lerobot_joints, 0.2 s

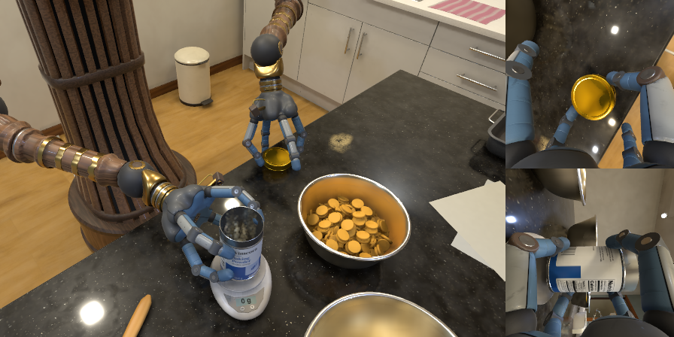R joints 46 40 -83 79 -61 -19 148, 964 -159 113, 97 22 -1, 17 -70 69, 97, tips 0 -60 178, 56 -6 177, -6 57 177, -56 9 177. L joints 50 64 -100 104 -137 63 -51, 768 147 30, 46 -19 -87, -40 -92 0, 76, tips 0 53 178, 116 0 177, -1 -43 178, -116 0 177. Torso joints 392. Camera 1253 -421 672, -53 51 -68, 67 74 4
{"right_j1.pos": 45.9, "right_j2.pos": 40.0, "right_j3.pos": -82.5, "right_j4.pos": 79.3, "right_j5.pos": -60.8, "right_j6.pos": -19.0, "right_j7.pos": 147.7, "right_grip.pos": 50, "right_thumb_x.pos": 0.0, "right_thumb_y.pos": -59.9, "right_thumb_z.pos": 177.7, "right_index_x.pos": 56.5, "right_index_y.pos": -6.4, "right_index_z.pos": 177.2, "right_middle_x.pos": -5.7, "right_middle_y.pos": 56.6, "right_middle_z.pos": 177.3, "right_ring_x.pos": -55.8, "right_ring_y.pos": 9.1, "right_ring_z.pos": 177.2, "left_j1.pos": 49.8, "left_j2.pos": 64.3, "left_j3.pos": -99.9, "left_j4.pos": 104.3, "left_j5.pos": -136.7, "left_j6.pos": 63.3, "left_j7.pos": -51.1, "left_grip.pos": 39, "left_thumb_x.pos": 0.0, "left_thumb_y.pos": 52.7, "left_thumb_z.pos": 177.7, "left_index_x.pos": 116.3, "left_index_y.pos": 0.0, "left_index_z.pos": 176.7, "left_middle_x.pos": -1.2, "left_middle_y.pos": -43.1, "left_middle_z.pos": 178.3, "left_ring_x.pos": -115.9, "left_ring_y.pos": 0.0, "left_ring_z.pos": 177.3, "t1.pos": 392.2}

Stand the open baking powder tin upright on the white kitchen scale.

{"right_j1.pos": 44.9, "right_j2.pos": 37.6, "right_j3.pos": -79.3, "right_j4.pos": 77.9, "right_j5.pos": -64.4, "right_j6.pos": -16.8, "right_j7.pos": 148.3, "right_grip.pos": 42, "right_thumb_x.pos": -2.0, "right_thumb_y.pos": -33.9, "right_thumb_z.pos": 169.7, "right_index_x.pos": 29.2, "right_index_y.pos": 22.8, "right_index_z.pos": 166.3, "right_middle_x.pos": 22.3, "right_middle_y.pos": 27.6, "right_middle_z.pos": 165.3, "right_ring_x.pos": -19.3, "right_ring_y.pos": -21.9, "right_ring_z.pos": 161.3, "left_j1.pos": 49.8, "left_j2.pos": 63.7, "left_j3.pos": -100.4, "left_j4.pos": 103.6, "left_j5.pos": -137.4, "left_j6.pos": 62.6, "left_j7.pos": -51.3, "left_grip.pos": 31, "left_thumb_x.pos": 0.0, "left_thumb_y.pos": 9.6, "left_thumb_z.pos": 157.6, "left_index_x.pos": 115.9, "left_index_y.pos": 0.0, "left_index_z.pos": 176.8, "left_middle_x.pos": -0.8, "left_middle_y.pos": 14.9, "left_middle_z.pos": 137.3, "left_ring_x.pos": -115.6, "left_ring_y.pos": 0.0, "left_ring_z.pos": 177.4, "t1.pos": 392.8}
